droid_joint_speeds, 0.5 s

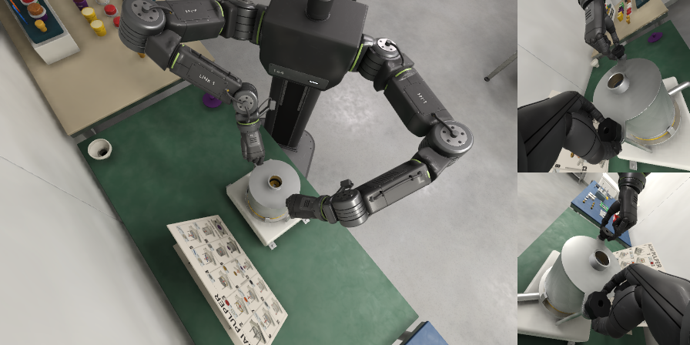R joints 120 38 -120 136 62 -51 76, 408 -50 1022, -2 -1 -100, 83 56 -2, 17, tips 7 18 104, 14 59 105, 6 36 55, -8 34 50, -18 33 45. L joints 100 43 -103 90 127 -59 -55, 525 113 1024, 0 1 -100, 2 100 1, 18, tips 16 -18 104, 12 -61 105, 6 -36 55, -8 -34 50, -18 -33 45. Torso joints 736. Base. Camera 775 12 1844, -36 -4 -93, -30 95 7

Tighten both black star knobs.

[-0.01, -0.03, 0.02, 0.01, -0.03, -0.08, 0.12, 0.96, 0.006, 0.002, -0.001, 0.000, 0.000, 0.000, 0.000, 0.001, -0.002, 0.000, 0.001, -0.002, -0.001, 0.004, -0.004, -0.01, -0.03, 0.01, -0.06, 0.05, -0.07, -0.11, 0.95, -0.002, 0.000, 0.002, 0.000, 0.000, 0.000, 0.000, -0.001, -0.002, 0.000, 0.000, -0.002, 0.000, -0.002, -0.001, 0.000, 0.000, 0.000, 0.000]
